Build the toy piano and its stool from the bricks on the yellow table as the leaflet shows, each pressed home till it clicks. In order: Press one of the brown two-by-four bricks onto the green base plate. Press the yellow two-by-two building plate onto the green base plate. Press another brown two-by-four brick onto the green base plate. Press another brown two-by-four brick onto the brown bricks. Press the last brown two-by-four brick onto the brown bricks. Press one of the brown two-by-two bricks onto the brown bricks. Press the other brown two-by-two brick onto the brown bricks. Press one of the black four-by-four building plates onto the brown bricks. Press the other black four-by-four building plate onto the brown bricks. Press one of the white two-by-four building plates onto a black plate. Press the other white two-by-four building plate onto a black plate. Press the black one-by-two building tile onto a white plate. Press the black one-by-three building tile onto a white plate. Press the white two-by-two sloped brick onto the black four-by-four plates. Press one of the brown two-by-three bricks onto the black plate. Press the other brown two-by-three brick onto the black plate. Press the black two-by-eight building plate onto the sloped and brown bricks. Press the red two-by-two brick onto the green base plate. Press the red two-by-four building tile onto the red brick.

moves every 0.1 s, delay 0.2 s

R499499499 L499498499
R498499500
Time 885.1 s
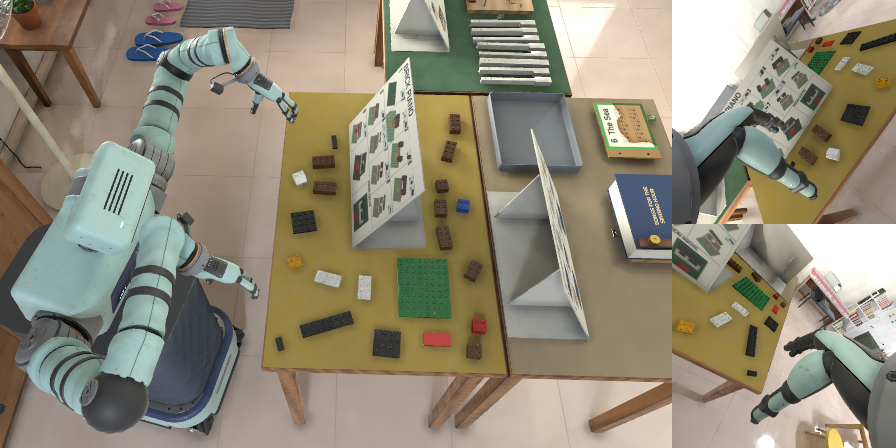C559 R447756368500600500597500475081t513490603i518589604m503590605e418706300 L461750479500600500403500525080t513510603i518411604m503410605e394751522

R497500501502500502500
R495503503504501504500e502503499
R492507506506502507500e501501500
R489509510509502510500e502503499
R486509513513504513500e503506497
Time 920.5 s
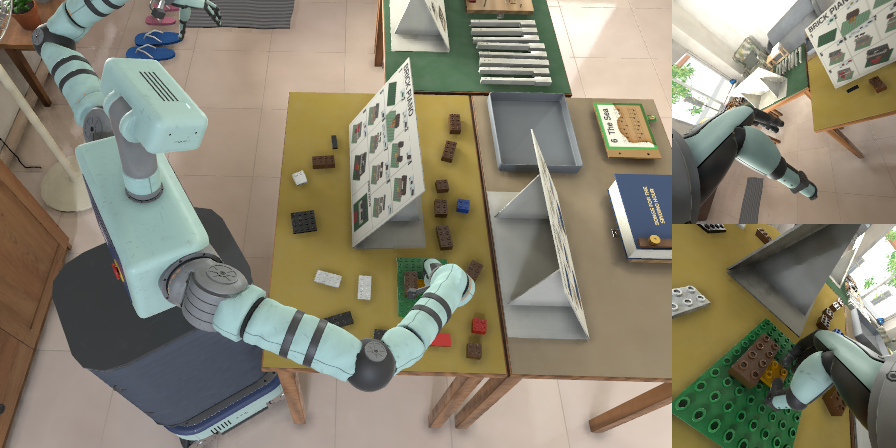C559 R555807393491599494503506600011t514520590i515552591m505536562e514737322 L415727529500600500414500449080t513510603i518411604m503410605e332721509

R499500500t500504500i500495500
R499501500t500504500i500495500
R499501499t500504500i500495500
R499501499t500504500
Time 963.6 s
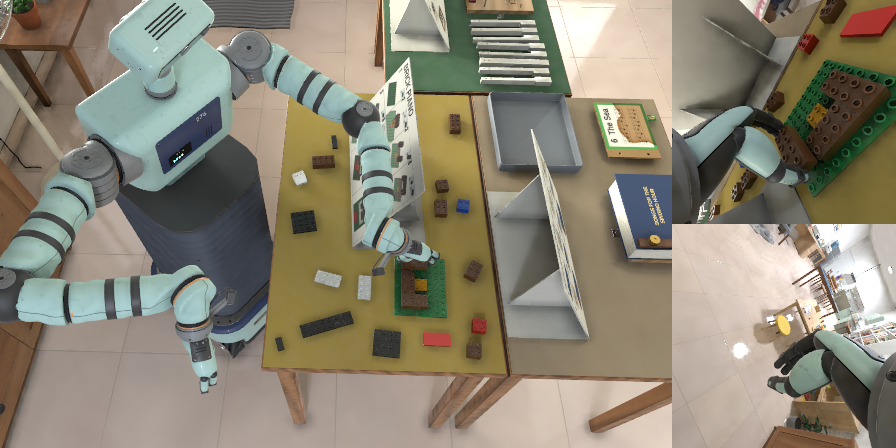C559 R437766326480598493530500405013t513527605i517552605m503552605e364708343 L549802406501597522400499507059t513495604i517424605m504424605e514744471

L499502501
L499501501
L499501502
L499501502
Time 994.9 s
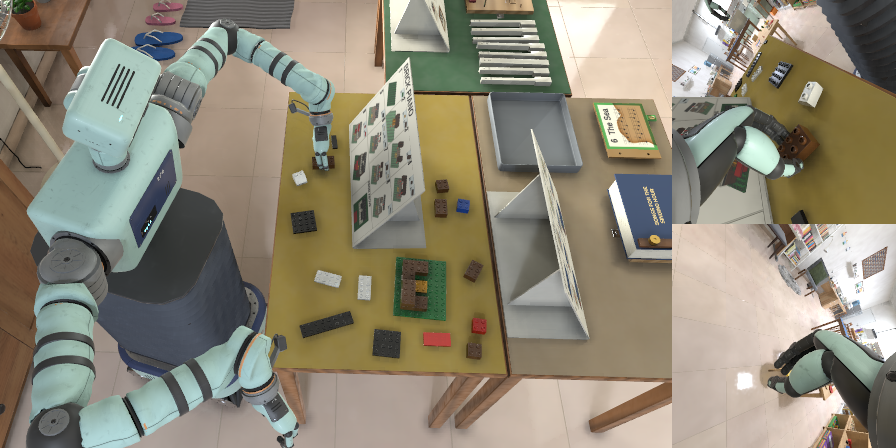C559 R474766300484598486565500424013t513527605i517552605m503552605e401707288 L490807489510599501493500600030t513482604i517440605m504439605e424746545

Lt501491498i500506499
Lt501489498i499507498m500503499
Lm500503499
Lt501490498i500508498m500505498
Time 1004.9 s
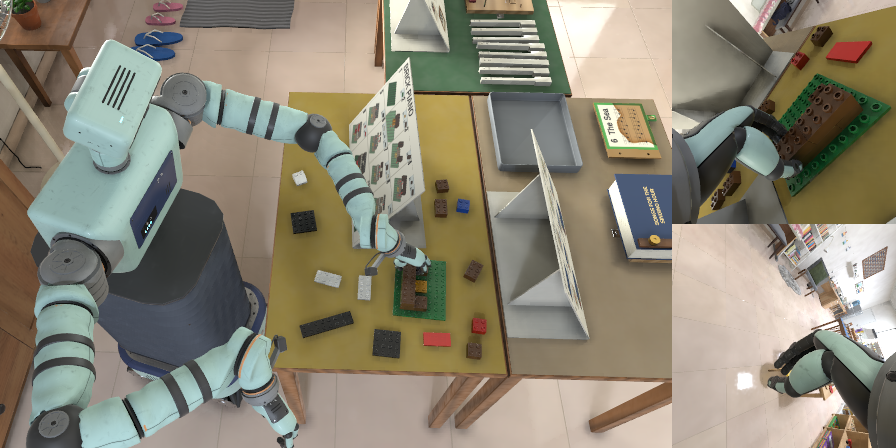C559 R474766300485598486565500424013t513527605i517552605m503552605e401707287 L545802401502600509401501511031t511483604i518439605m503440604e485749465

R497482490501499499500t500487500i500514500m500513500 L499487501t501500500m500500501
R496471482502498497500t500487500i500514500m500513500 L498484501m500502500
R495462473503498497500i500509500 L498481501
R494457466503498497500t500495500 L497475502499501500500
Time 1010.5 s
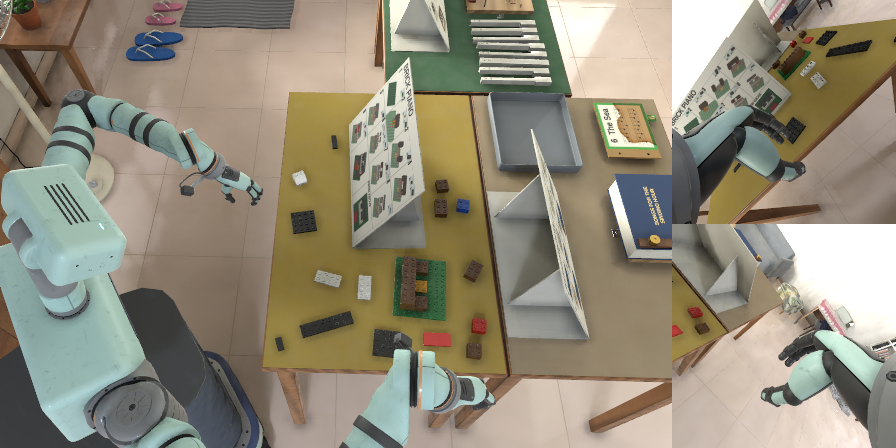C559 R553733308501600494599500511044t512511605i518568605m503568605e480702250 L441778435500600500400500501039t512487604i518435605m503435605e353735469

B497439584
B497438584
B496439584
B496439584
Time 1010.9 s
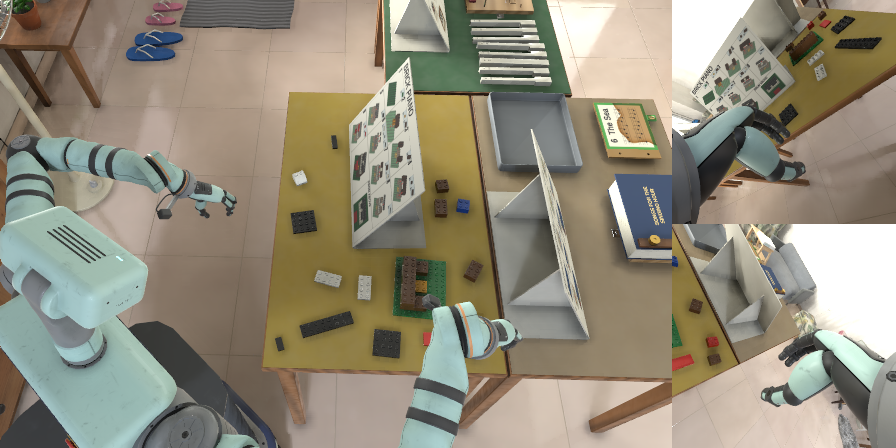C559 R566732329502600495594500533044t512511605i518568605m503568605e513702256 L428778426500600500402500479039t512487604i518435605m503435605e333735436

B496439583
B496440582
B496441581
B496441580
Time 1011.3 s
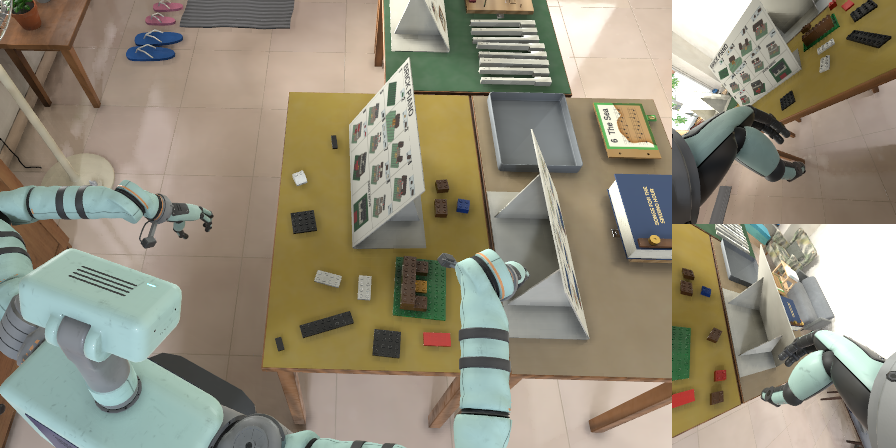C559 R576732358504600496581500559044t512511605i518568605m503568605e543702271 L416778412500600500413500451039t512487604i518435605m503435605e322735398

B496443578
B496445576
B497446574
B497447572
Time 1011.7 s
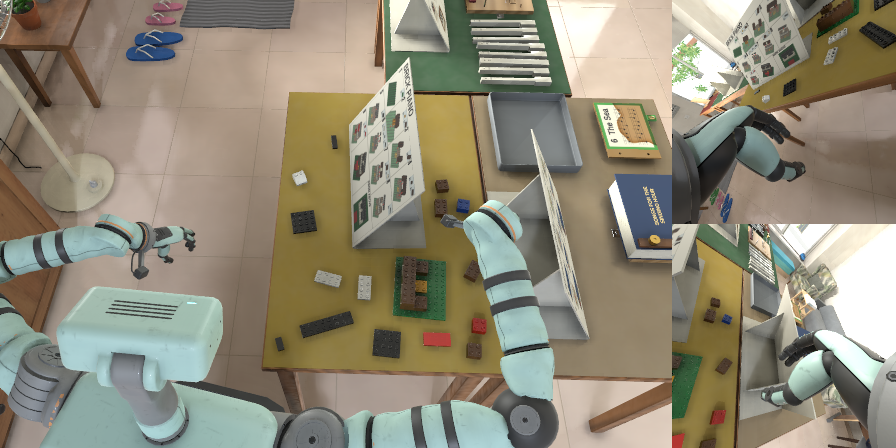C559 R578733385504600497563500577044t512511605i518568605m503568605e567702292 L409778397500600500427500431039t512487604i518435605m503435605e322735360

B496450569
B496452566
B496454563
B496456560
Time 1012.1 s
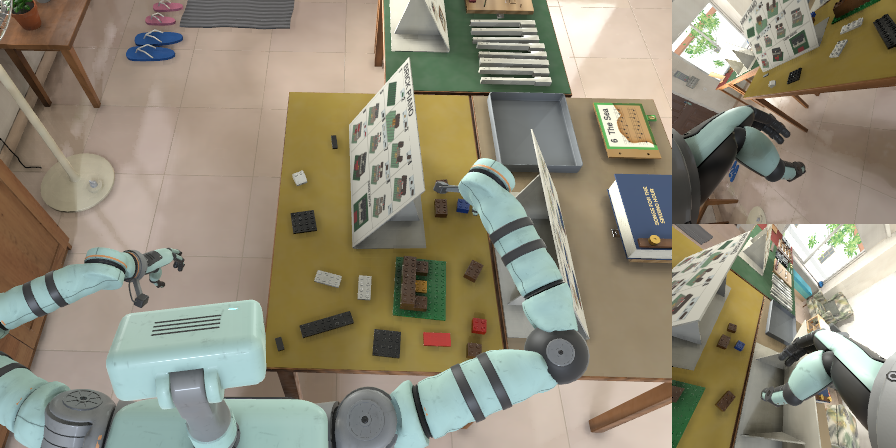C559 R574733406505600497547500588044t512511605i518568605m503568605e583702316 L406778385500600500442500418039t512487604i518435605m503435605e329735327

B497459556
B497462552
B497465549
B497468545
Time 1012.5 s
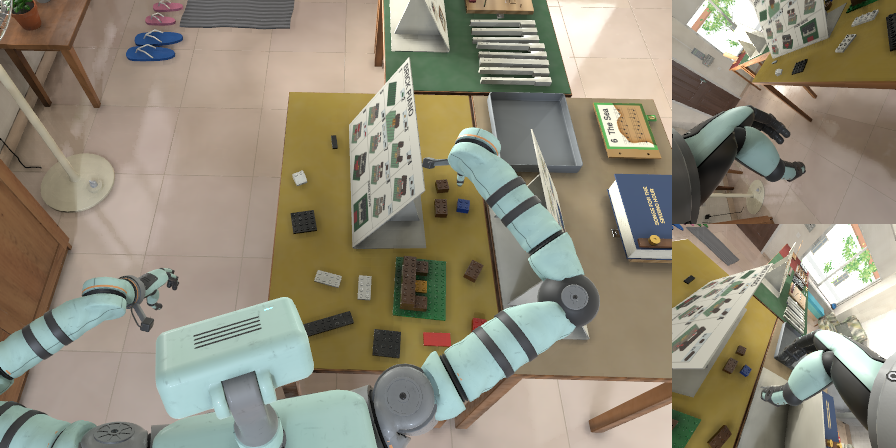C559 R566733427505600499528500596044t512511605i518568605m503568605e592702338 L406778371500600500460500408039t512487604i518435605m503435605e341735301

B497470541
B497473536
B497477532
B498481527
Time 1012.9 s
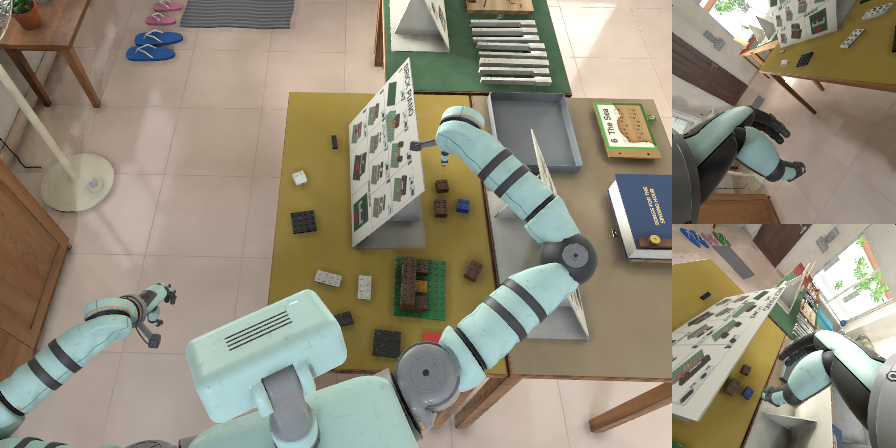C559 R558733439506600499514500599044t512511605i518568605m503568605e597702356 L407778362500600500473500404039t512487604i518435605m503435605e353735284

B498483522
B498487518
B499491514
B499494509
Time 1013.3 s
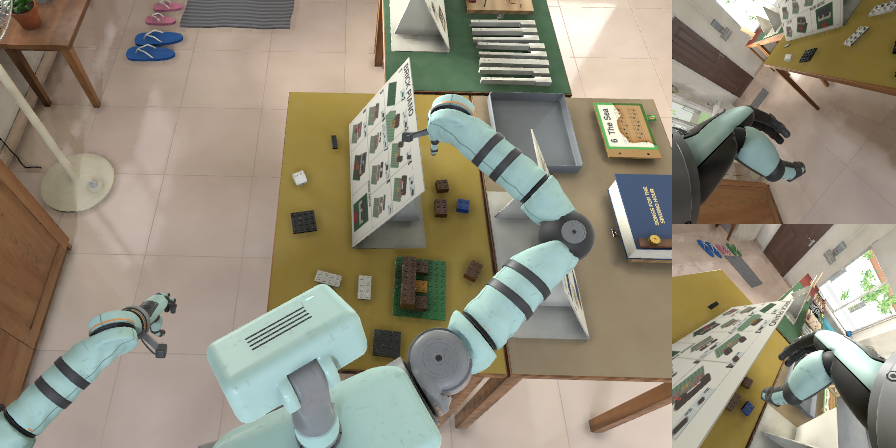C559 R553733446506600500506500600044t512511605i518568605m503568605e598702367 L409778357500600500481500402039t512487604i518435605m503435605e362735274

hold
hold
hold
hold
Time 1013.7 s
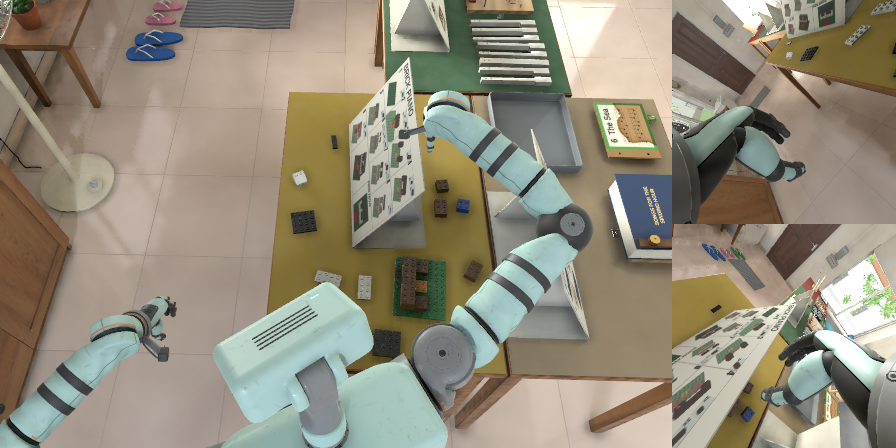C559 R551733448506600500504500600044t512511605i518568605m503568605e598702370 L409778356500600500483500401039t512487604i518435605m503435605e365735270

hold
hold
R508501505500499501500
R515506512500498503500
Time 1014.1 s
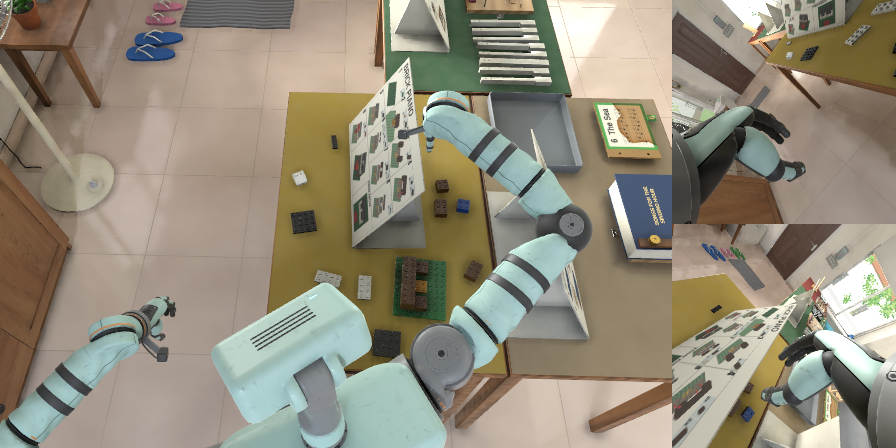C559 R551733448506600500504500600044t512511605i518568605m503568605e598702370 L409778356500600500483500401039t512487604i518435605m503435605e364735270

R521518518500498504500
R525530522501497505500
R527541524501497506500
R528548524500497506500
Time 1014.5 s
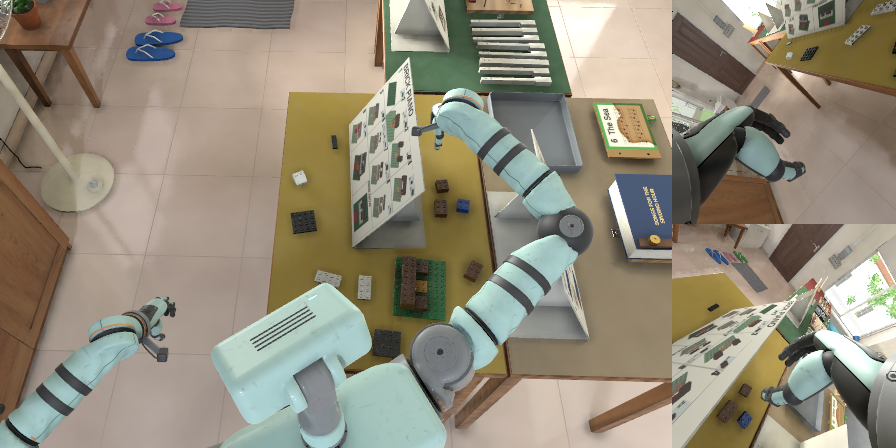C559 R558739454501600499501501600044t512511605i518568605m503568605e599704370 L409778356500600500483500401039t512487604i518435605m503435605e364735270

R527550523500497505500
R524550520501497505500
R517554513
R509559506501500502500
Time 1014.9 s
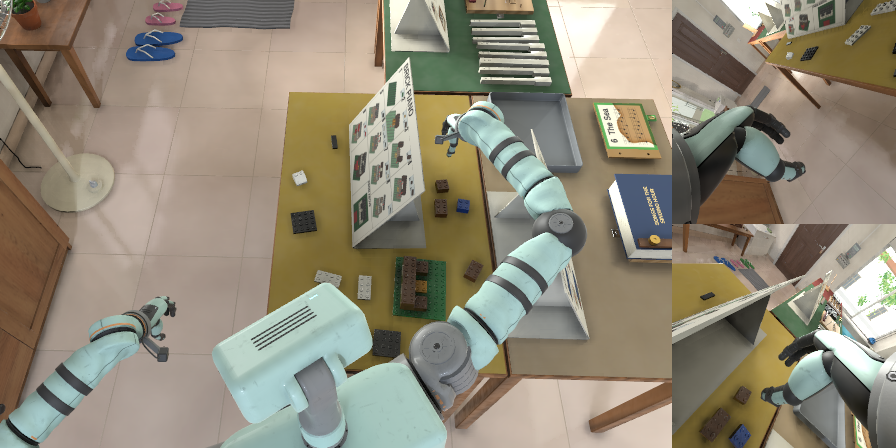C559 R569761465493600498496501600044t512511605i518568605m503568605e599710372 L409778356500600500483500401039t512487604i518435605m503435605e364735270

R505560503501500501500e492523512
R503556501e490521512
R501542500
R501527500
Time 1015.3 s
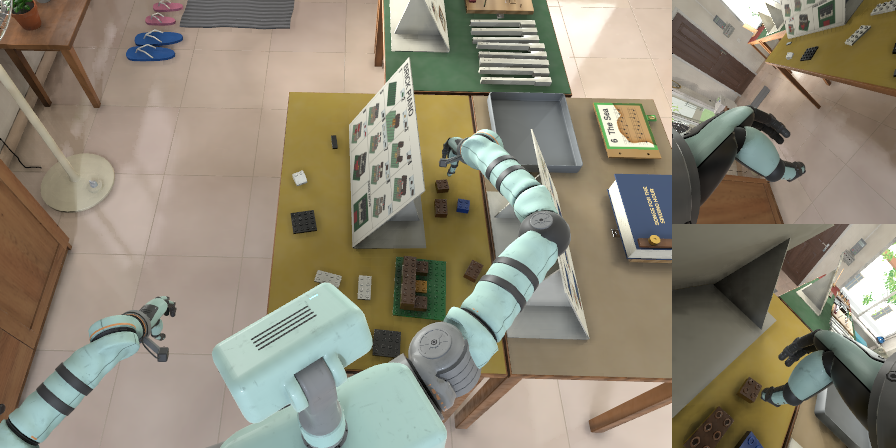C559 R573784469490599499495501600044t512511605i518568605m503568605e597719377 L409778356500600500483500401039t512487604i518435605m503435605e364735270

R500513499501500501500
R500505498
hold
R499499499
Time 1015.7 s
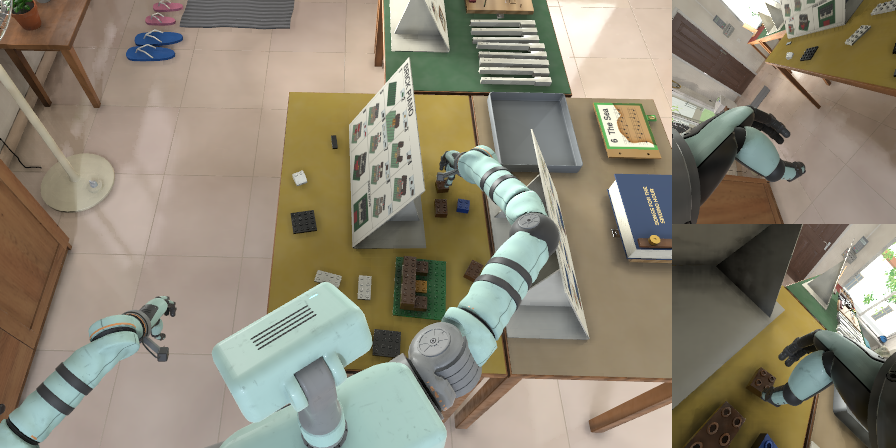C559 R574798469489599500495500600044t512511605i518568605m503568605e594725380 L409778356500600500483500401039t512487604i518435605m503435605e364735270

hold
hold
hold
R499503498500496500500
R498508498500493500500
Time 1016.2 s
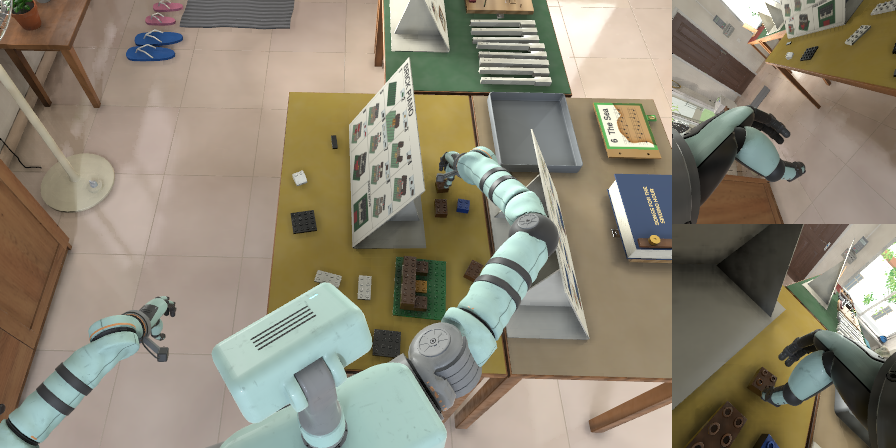C559 R574798469489599500495500600044t512511605i518568605m503568605e594726380 L409778356500600500483500401039t512487604i518435605m503435605e364735270

R499510499
R500511499500499500500t500504500i500497500m500498500
R500510499t500506500i500495500m500495500
R500508499t500505500i500495500
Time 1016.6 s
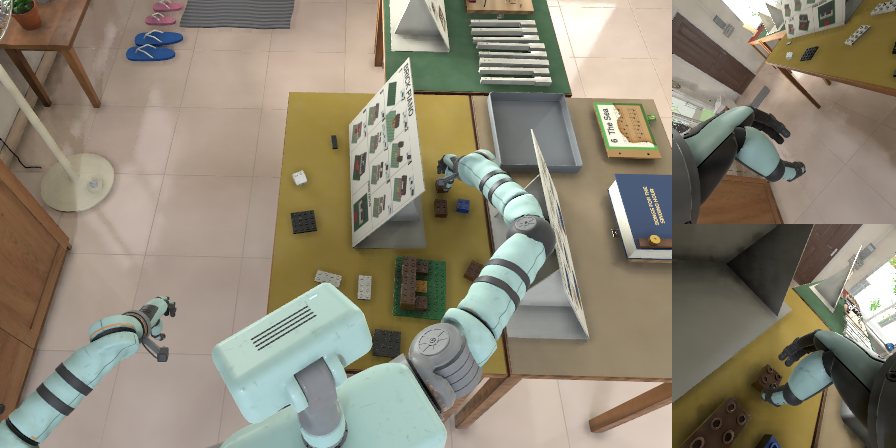C559 R573801469489599499489500599044t512511605i518568605m503568605e594729380 L409778356500600500483500401039t512487604i518435605m503435605e364735270

R499505498t500502500i500499500m500500501
R500503498t500506499i500497499m500499500
R500500499t500501500i500499500m500498500
Rt500503500i500497500m500498500
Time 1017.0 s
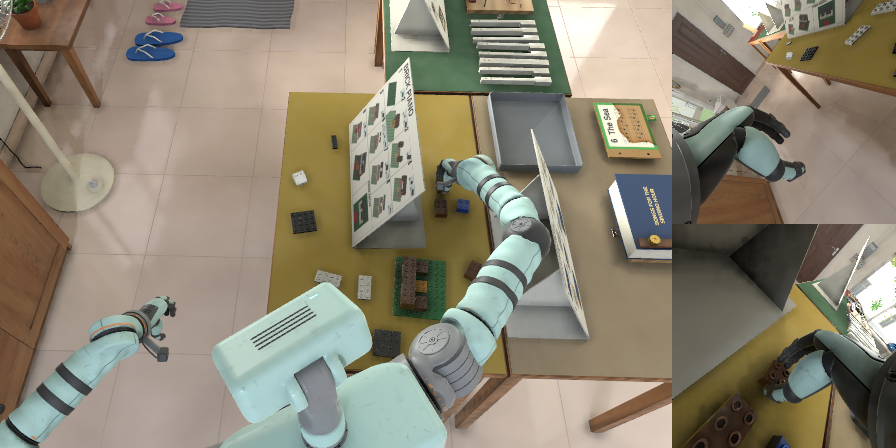C559 R573806469489599499488500599035t513516605i517563606m503564605e593732381 L409778356500600500483500401039t512487604i518435605m503435605e364735270

Rt500498500i500500501
Rt500502500i500498500m500498500
Rt500505500i500494500m500495500
Rt500505500m500495500
Rt500499500i500499500m500497500
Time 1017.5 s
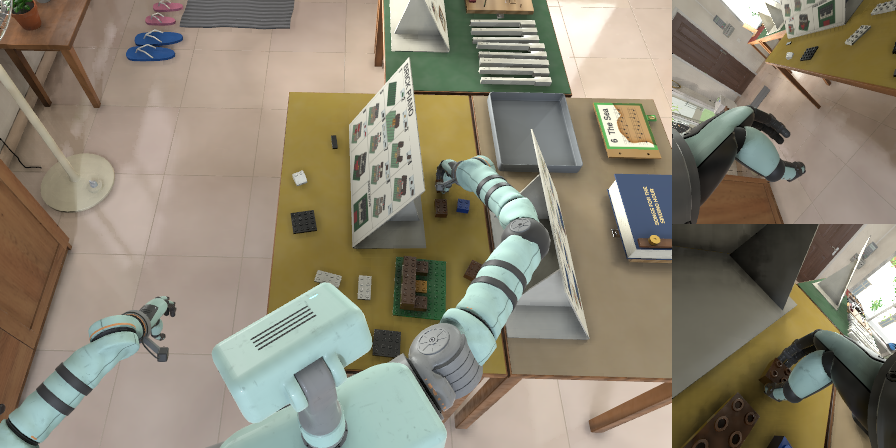C559 R573807469489599499489500599032t513518604i517562606m503562605e593732381 L409778356500600500483500401039t512487604i518435605m503435605e364735270

Rt500505499i500497499m500500499
Rt501510498i500495498m500499499
Rt501514497i500493498m500498499
Rt501512497m500497499
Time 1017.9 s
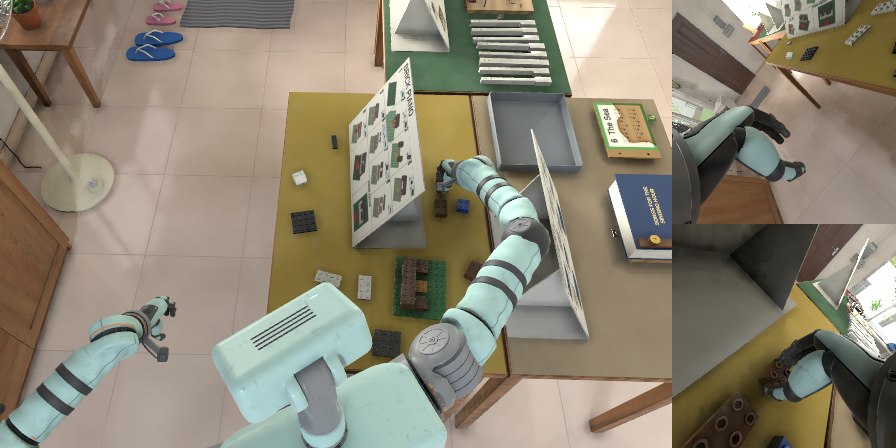C559 R573807469489599499489500599029t512518605i518559606m503560605e593732381 L409778356500600500483500401039t512487604i518435605m503435605e364735270

Ri500492498m500496499
hold
hold
R500489499
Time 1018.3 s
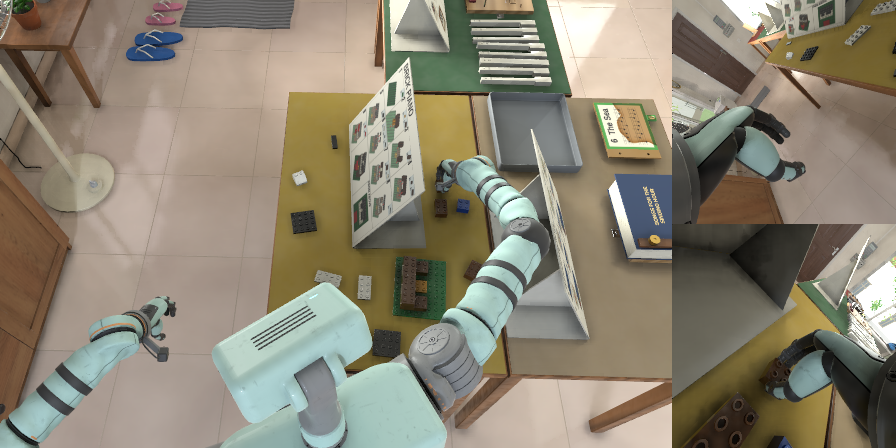C559 R573807469489599499489500599027t513520604i518559605m503560605e593732381 L409778356500600500483500401039t512487604i518435605m503435605e364735270

R500477499
R500463498
R499453498
R499459498
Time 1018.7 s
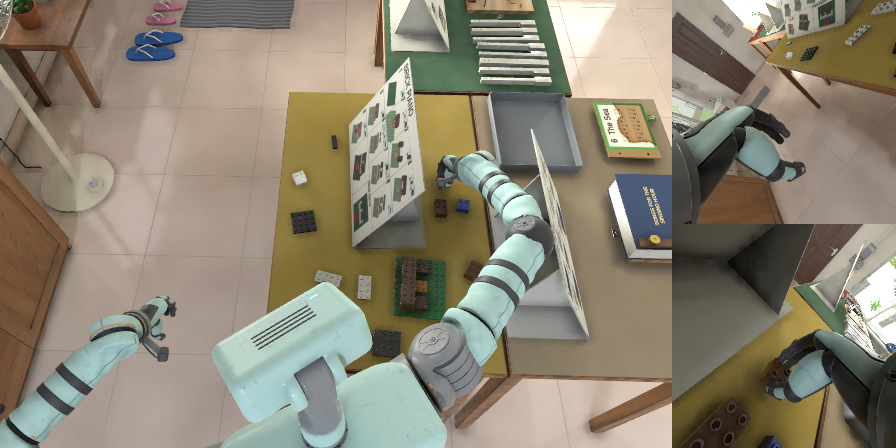C559 R573801469489599499489500599027t513519604i518559605m503560605e594729380 L409778356500600500483500401039t512487604i518435605m503435605e364735270

R500472499
R500486499
hold
R500498499
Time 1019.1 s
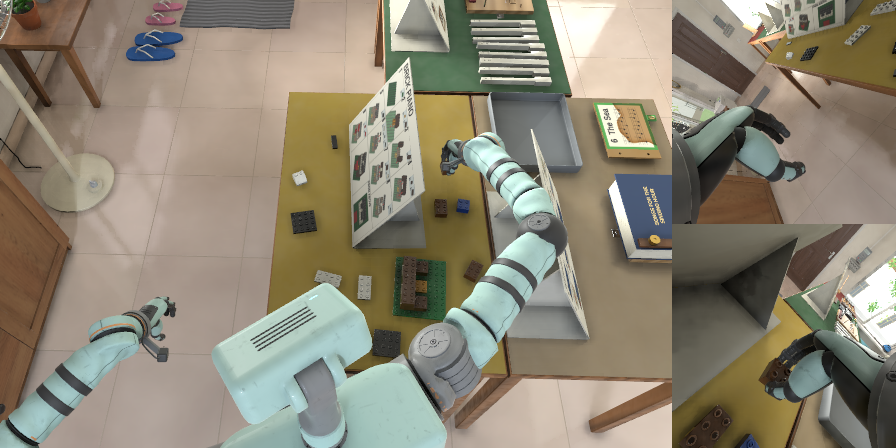C559 R573786469490599499489500599027t513519604i518559605m503560605e596722378 L409778356500600500483500401039t512487604i518435605m503435605e364735270

hold
hold
B498508493
B496522482
B494536471
